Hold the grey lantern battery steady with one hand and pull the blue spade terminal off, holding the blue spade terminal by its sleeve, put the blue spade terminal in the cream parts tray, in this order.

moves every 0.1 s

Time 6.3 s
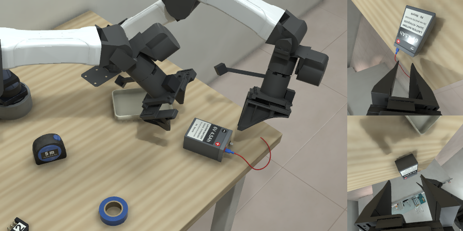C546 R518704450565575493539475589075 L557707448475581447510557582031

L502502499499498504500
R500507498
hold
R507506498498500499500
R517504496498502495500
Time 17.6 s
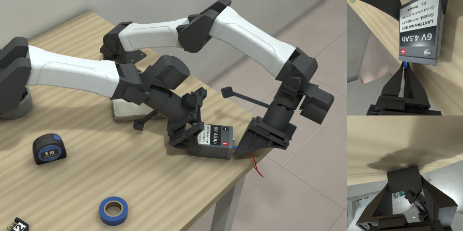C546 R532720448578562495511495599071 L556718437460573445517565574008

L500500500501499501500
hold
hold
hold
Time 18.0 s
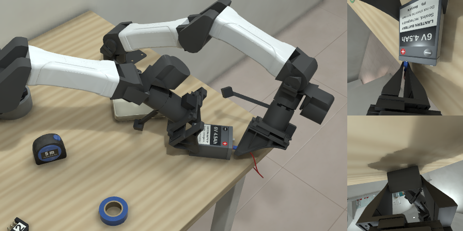C546 R533719448579561494511494599071 L555718437459573445516565574008

hold
hold
hold
hold
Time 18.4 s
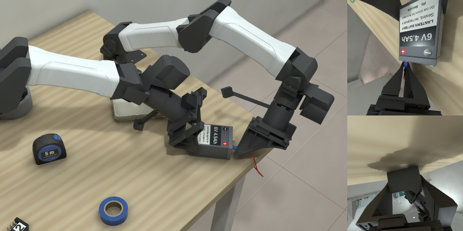C546 R533719448579561494511494599071 L555718437459573445516565574008

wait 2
R482521503499498510500 L513500501500492496500
R467538504498497517500 L523499502500485492500
R452556505497496525500 L533497503499478488500
R440570506496495532500 L543495503499474483500
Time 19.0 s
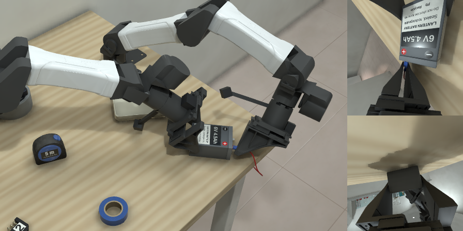C546 R532720448579562495511495599071 L556718437463572442509565575008

R438573506496496533500 L552495504498471480500
R438573505496496533500 L558494504496471478500
L556496503497482478500
L552498502499494478500
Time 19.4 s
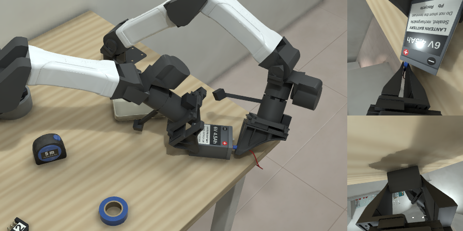C546 R532720448578563495510496599071 L557718438474573436498565576008

L548501501500506478500
L544504501500514478500
L540506501499520478500
L536508501497522478500
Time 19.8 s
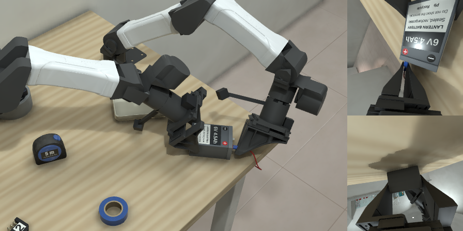C546 R532720448578562495510495599070 L557718437467574441504563577008

L536508502496517478500
L536508503495512478500
hold
hold
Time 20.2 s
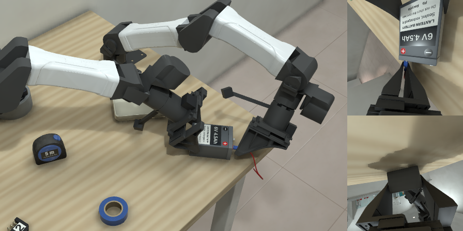C546 R532720448578562495511495599070 L556718437461574445516564575008

R500500500500500500500 L500500500500499500500
hold
hold
hold
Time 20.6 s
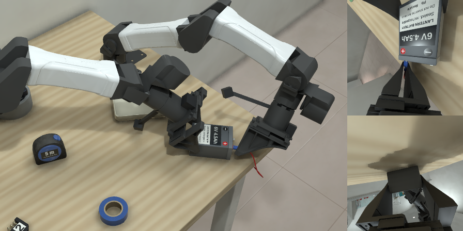C546 R533720448579561494511494599070 L556718437460573445516565575008

hold
hold
hold
hold
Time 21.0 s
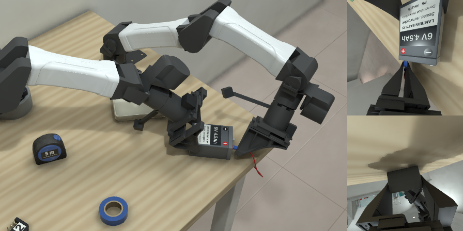C546 R533719448579561494511494599070 L556718437460573445515565575008

R483520503499498509500 L513500502500493495500
R469536505498497516500 L523499503500486491500
R456552506497496524500 L532498503499479487500
R445565506496496530500 L542497503499474484500
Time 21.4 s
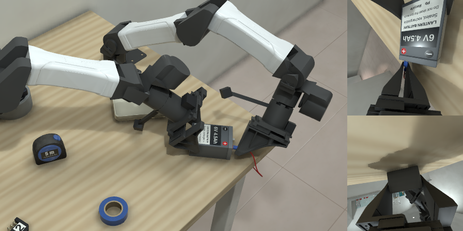C546 R532720448579561495511495599070 L556718437464573442510565575008

R443567506496496531500 L550496504497471481500
R443567505 L557495504496471479500
R444566505 L554496503498482479500
L549499501500495479500
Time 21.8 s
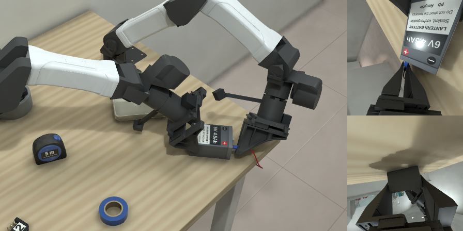C546 R532720448578563495510496599070 L557718438475573436497566575008

L544501500501506479500
L539504500501515480500
L534506500499521480500
L530508501497523480500
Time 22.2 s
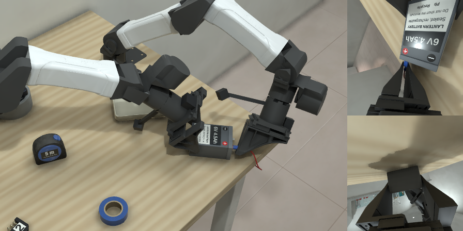C546 R532720448578562495511495599070 L557718437468575442505563578008

L529508503496519480500
hold
hold
L531508504
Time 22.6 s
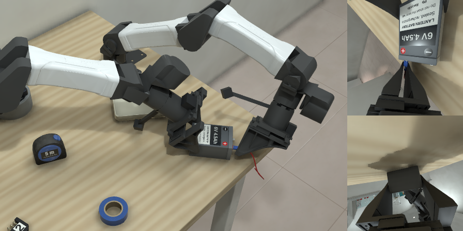C546 R532720448578562495511495599070 L556718437462574445517564575008

hold
hold
R500500500500500500500 L500500500500500500500
hold
